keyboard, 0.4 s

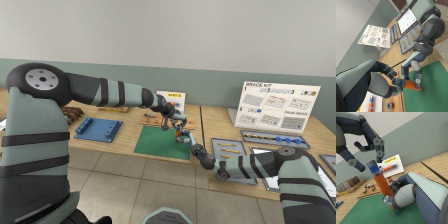R 58 541 369, -89 24 38, 38 -5 92, 16, tips 13 24 105, 18 53 105, 3 53 104, -10 51 101. L 54 453 367, 0 100 5, -94 1 -34, 26, tips 12 -20 105, 20 -58 105, 5 -59 105, -8 -34 55. Base. Camera 610, 0 69 72, 100 0 0

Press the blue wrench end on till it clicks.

R> x15 ring 0 1 1 L> r13 w1 x4 thumb 0 -2 0 index 0 1 0 middle 0 2 0
